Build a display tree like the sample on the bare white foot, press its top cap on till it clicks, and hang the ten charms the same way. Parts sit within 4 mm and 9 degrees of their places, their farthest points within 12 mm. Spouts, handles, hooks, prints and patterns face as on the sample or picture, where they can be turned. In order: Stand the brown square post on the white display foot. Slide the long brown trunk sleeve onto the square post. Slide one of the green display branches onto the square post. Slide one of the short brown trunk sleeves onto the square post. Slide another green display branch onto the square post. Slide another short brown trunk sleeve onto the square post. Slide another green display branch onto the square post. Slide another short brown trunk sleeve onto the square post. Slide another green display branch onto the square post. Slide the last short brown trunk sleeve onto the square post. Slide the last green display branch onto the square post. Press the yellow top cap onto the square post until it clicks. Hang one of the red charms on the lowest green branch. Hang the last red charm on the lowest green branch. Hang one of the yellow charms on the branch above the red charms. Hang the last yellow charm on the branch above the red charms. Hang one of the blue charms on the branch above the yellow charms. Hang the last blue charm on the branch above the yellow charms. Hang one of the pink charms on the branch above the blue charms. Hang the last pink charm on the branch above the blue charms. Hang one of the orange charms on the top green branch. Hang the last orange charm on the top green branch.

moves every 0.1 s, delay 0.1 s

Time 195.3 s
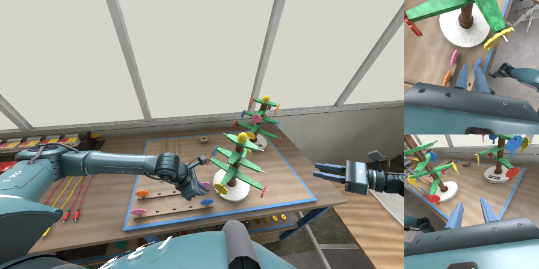C539 R614610332431542559565500576039e633565229 L504628314547588510521500402017e405567304

L498519491501506498500
L499513496500502499500
hold
hold
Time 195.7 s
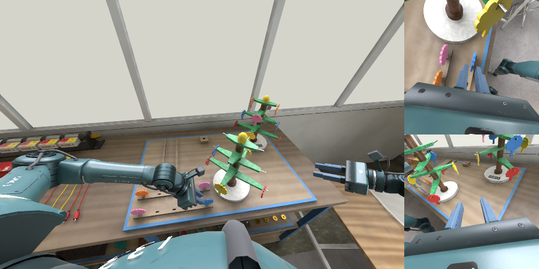C539 R614610332431542559565500576039e633565229 L503634311550586507513500401017e403570301

hold
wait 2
L500505500500501500500
L500509499500502500500
L500514498
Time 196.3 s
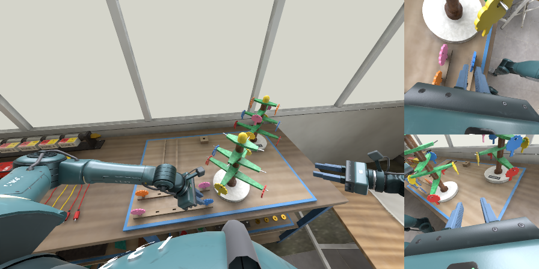C539 R614610332431542559565500576039e633565230 L503636311550586506513500401017e403570301

L500515499
L500513500
L500509500
hold
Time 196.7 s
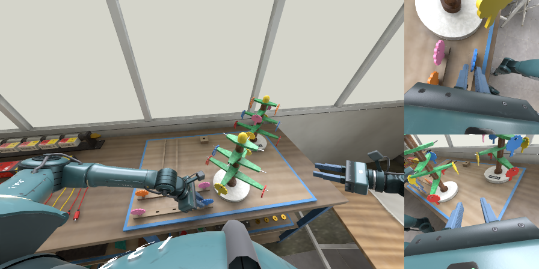C539 R614610332431543559565500576039e633565229 L503641310550586506512500401017e404572300

hold
hold
L500500500499500500484
hold
hold
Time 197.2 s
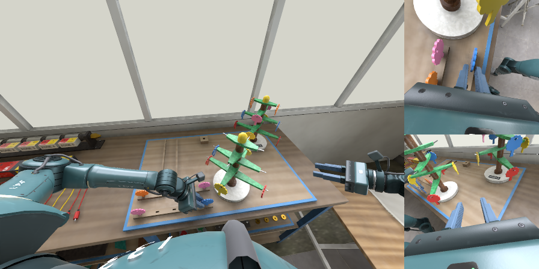C539 R614610332431542559565500576039e633565229 L503642310550586505512499401016e404573300

hold
L500500500
hold
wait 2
L500493500e499494503
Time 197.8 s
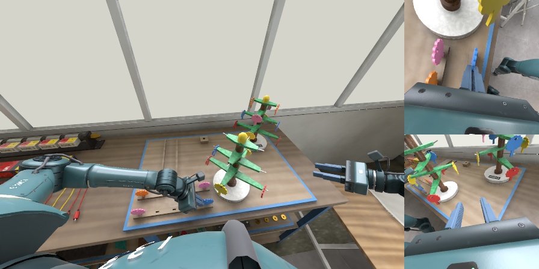C539 R614610332431542559565500576039e633565229 L503642310550586505512499401004e404573300

L501484499
L503475497500499500500
L507471493500498501500
L514474486500494503500
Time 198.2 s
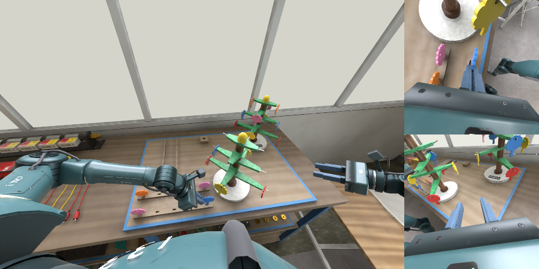C539 R614610332431542559565500576039e633565229 L504634309550586506513499401004e403570301

L524479479500491504500
L533483475499487504500
L540484476499484504500
L544483484499482503500e564519517
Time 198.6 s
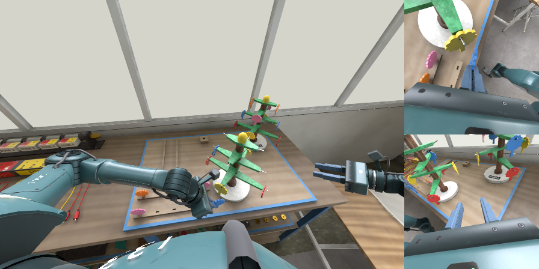C539 R614610332431543559565500576039e633565230 L515626301544589512527500404004e413574306

L545482493499481502500e566512514
L546481503500481500500
L548480508500481499500
L549480513501482498500
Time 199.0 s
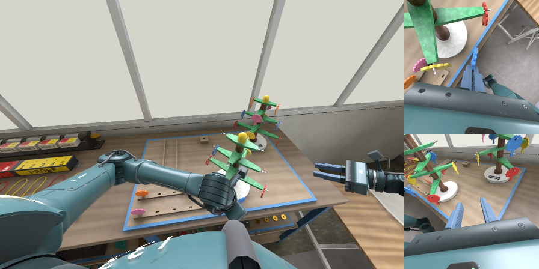C539 R614610332432543559565500576039e633565229 L533618299537590522551500414004e440580311

L548480515501483498500
L545479516502484497500
L541479516503485497500e545484499
L532482515503487497500e534477503
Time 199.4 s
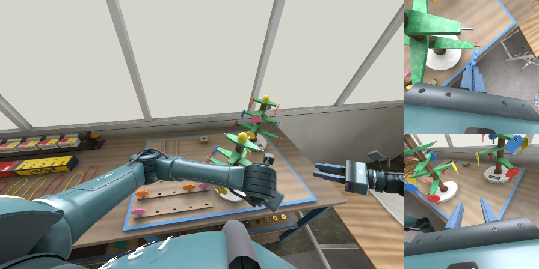C539 R614610332432543559565500576039e633565229 L553610305533588533571500429004e463579311

L521486514502490498500
L508492512501494498500
L499497511
L496500507
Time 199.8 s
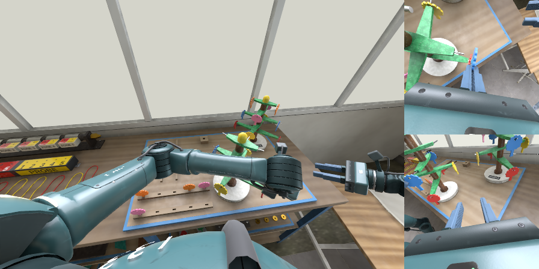C539 R614610332431542559565500576039e633565229 L560605311531587539579500439004e474572312

L498500503501500500500
hold
hold
hold
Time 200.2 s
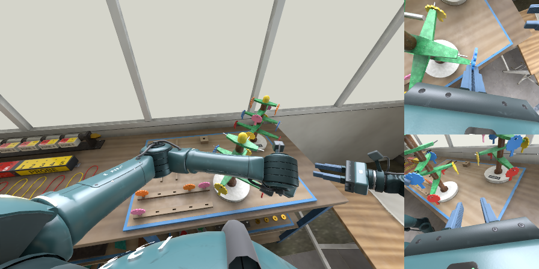C539 R614610332431542559565500576039e633565230 L560605312531586540579500439004e472572312

L496500503500501501500
L492499507500502501500
L490499508500502501500
L491501508
L492503507
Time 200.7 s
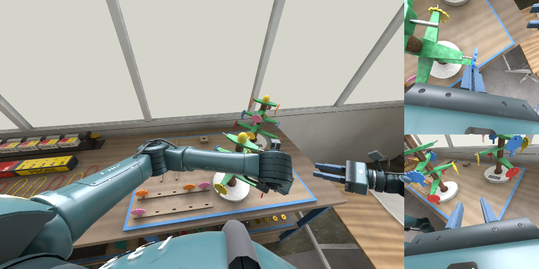C539 R614610332431542559565500576039e633565229 L557605314531587539578501437004e470572313

L492503507
L495502504
hold
hold
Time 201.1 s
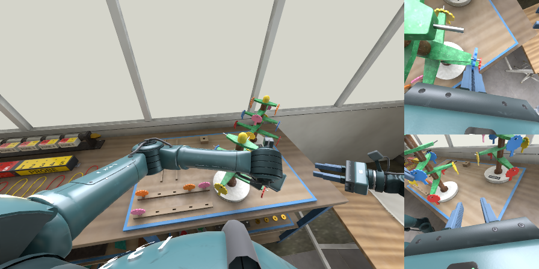C539 R614610332431542559565500576039e633565229 L554606317531587539578501437004e466572314

L500500500500500500513
hold
hold
hold
